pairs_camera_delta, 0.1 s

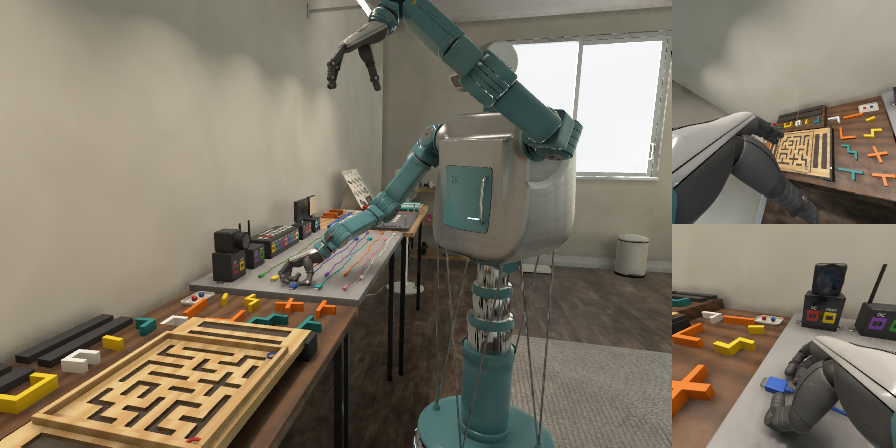R -133 195 1369, -19 87 -45, -95 -5 30, 18, tips 17 24 107, 17 70 107, 6 44 74. L 43 -319 1006, 1 98 18, 90 -8 42, 96, tips 15 12 123, 21 -106 124, 4 -106 125. Base. Camera 436, 0 -98 -18

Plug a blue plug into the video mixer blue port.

R: position x=-1 y=+5 z=-1 rotation rx=+0.0 ry=+0.0 rz=+0.0 grip=+1 thumb thumb_x=+0 thumb_y=+0 thumb_z=+0 index index_x=+0 index_y=+0 index_z=+0 middle middle_x=+0 middle_y=+0 middle_z=+0 | L: position x=+0 y=+0 z=+0 | base forward=+0 left=+0 turn_left=+0.0
